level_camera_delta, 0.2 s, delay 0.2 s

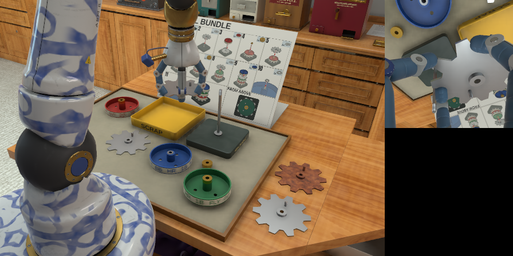R -25 396 807, -1 100 10, -7 -10 99, 58, tips 0 -24 142, 42 11 145, -42 11 145. Base. Camera 572, 0 53 85, 100 -1 0

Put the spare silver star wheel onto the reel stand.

R572475503503459500485t500504499i460493486m540492486 B500500500
